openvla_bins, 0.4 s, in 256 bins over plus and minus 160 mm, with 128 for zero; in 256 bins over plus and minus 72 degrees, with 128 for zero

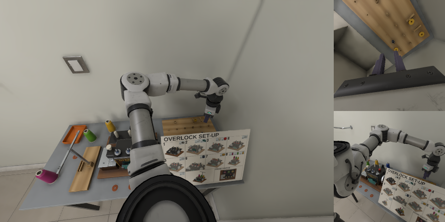R 230 45 680, -1 69 73, 39 -67 63, 25. Base. Camera 715, 0 -69 -72

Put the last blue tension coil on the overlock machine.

142 168 179 128 119 119 59 128 128 128
